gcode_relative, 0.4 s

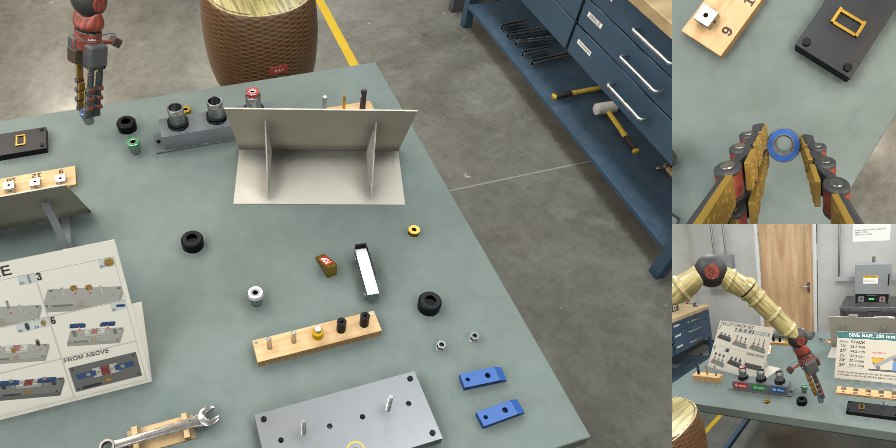R 381 -576 80, 17 -29 -94, -85 -53 0, 31. Base. Camera 1791 -471 1146, -59 26 -76, 36 93 4

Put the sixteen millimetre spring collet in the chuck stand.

G91 G1 X0.1 Y-0.2 Z2.2 A0.0 B0.0 C0.0 S21.2
